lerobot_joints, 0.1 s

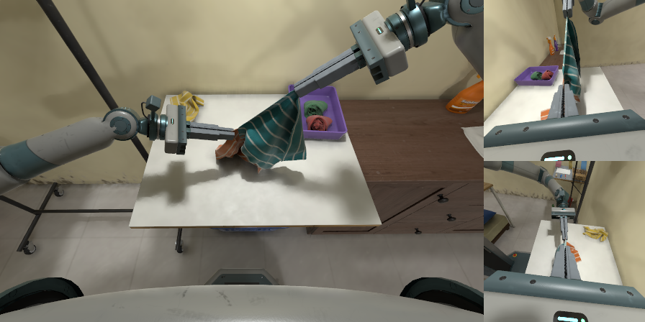R joints 65 52 -42 122 110 -75 -22, 504 -127 1159, 3 76 -65, 100 -4 0, 2. L joints 50 53 -66 122 100 -29 -37, 516 35 999, 16 -93 -33, -99 -17 0, 3. Torso joints 734. Base. Head 0 56. Camera 126 0 1447, 56 0 -83, 0 -100 0
{"right_j1.pos": 64.8, "right_j2.pos": 52.4, "right_j3.pos": -41.8, "right_j4.pos": 121.9, "right_j5.pos": 110.0, "right_j6.pos": -74.8, "right_j7.pos": -21.5, "right_grip.pos": 1, "left_j1.pos": 49.5, "left_j2.pos": 52.9, "left_j3.pos": -66.0, "left_j4.pos": 122.2, "left_j5.pos": 100.3, "left_j6.pos": -28.5, "left_j7.pos": -37.4, "left_grip.pos": 2, "t1.pos": 734.0, "forward.pos": 0.0, "left.pos": 0.0, "turn_left.pos": 0.0, "pan.pos": 0.0, "tilt.pos": 56.0}

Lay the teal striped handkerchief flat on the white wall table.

{"right_j1.pos": 65.0, "right_j2.pos": 52.8, "right_j3.pos": -41.4, "right_j4.pos": 121.6, "right_j5.pos": 110.6, "right_j6.pos": -75.0, "right_j7.pos": -21.8, "right_grip.pos": 0, "left_j1.pos": 49.2, "left_j2.pos": 53.5, "left_j3.pos": -66.1, "left_j4.pos": 121.9, "left_j5.pos": 100.4, "left_j6.pos": -28.9, "left_j7.pos": -37.8, "left_grip.pos": 3, "t1.pos": 734.0, "forward.pos": 0.0, "left.pos": 0.0, "turn_left.pos": 0.0, "pan.pos": 0.0, "tilt.pos": 56.0}
